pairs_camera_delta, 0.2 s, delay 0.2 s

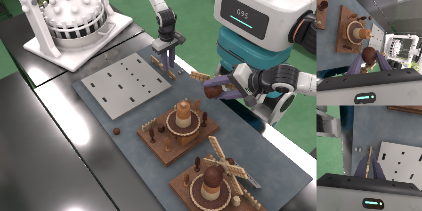R 48 -179 1361, 7 64 77, -81 49 -33, 26. L 182 -53 987, -58 7 81, -64 -65 -41, 51. Base. Camera 997, -6 -64 -77

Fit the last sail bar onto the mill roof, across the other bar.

R: position x=+0 y=+3 z=+3 rotation rx=-0.1 ry=-0.1 rz=+0.1 | L: position x=+1 y=+0 z=-1 rotation rx=+0.1 ry=+0.0 rz=+0.0 grip=-10 | base forward=+0 left=+0 turn_left=+0.0
